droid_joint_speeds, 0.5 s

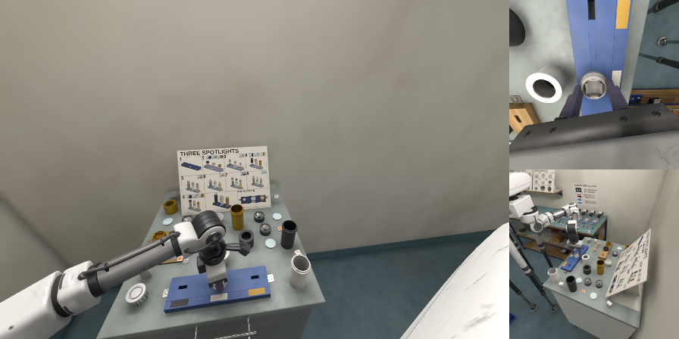R joints -55 92 88 141 -92 -90 15, 539 -82 939, 0 0 -100, -98 18 0, 44. Torso joints 670. Base. Camera 249 -44 1486, 75 -42 -51, -49 -87 0

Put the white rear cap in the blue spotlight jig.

[0.01, -0.03, 0.08, -0.01, 0.08, 0.02, 0.00, 0.69, -0.001, 0.000, 0.000, 0.000]
